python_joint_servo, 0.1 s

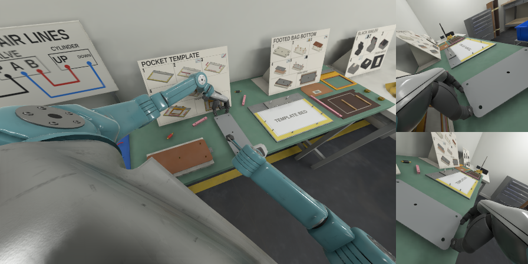R joints 50 6 -80 98 3 -99 115, 449 37 16, 18 25 -95, 85 -52 2, 25, tips 15 19 124, 16 74 125, 6 44 74. L joints 48 33 -32 62 77 -62 -26, 583 256 16, -14 -27 -95, -85 52 -3, 24, tips 15 -20 124, 15 -74 125, 7 -43 74. Torso joints 340. Base. Head 38 54. Camera 114 45 536, 46 36 -81, 62 -78 0
right.servo_j([0.878, 0.110, -1.404, 1.714, 0.055, -1.728, 2.013])
right.gripper.move(0.025)
right.move_thumb(0.015, 0.019, 0.124)
right.move_index(0.016, 0.074, 0.125)
right.move_middle(0.006, 0.044, 0.074)
left.servo_j([0.837, 0.580, -0.567, 1.074, 1.344, -1.091, -0.453])
left.gripper.move(0.024)
left.move_thumb(0.015, -0.020, 0.124)
left.move_index(0.015, -0.074, 0.125)
left.move_middle(0.007, -0.043, 0.074)
torso.move(0.340)
base.move(0.000, 0.000, 0.000)
head.move(0.669, 0.943)

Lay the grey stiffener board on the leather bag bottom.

right.servo_j([0.880, 0.100, -1.402, 1.699, 0.055, -1.721, 2.011])
right.move_thumb(0.016, 0.020, 0.124)
right.move_index(0.015, 0.074, 0.125)
left.servo_j([0.832, 0.580, -0.569, 1.088, 1.340, -1.089, -0.441])
left.move_thumb(0.015, -0.019, 0.124)
left.move_middle(0.007, -0.044, 0.073)
head.move(0.668, 0.942)
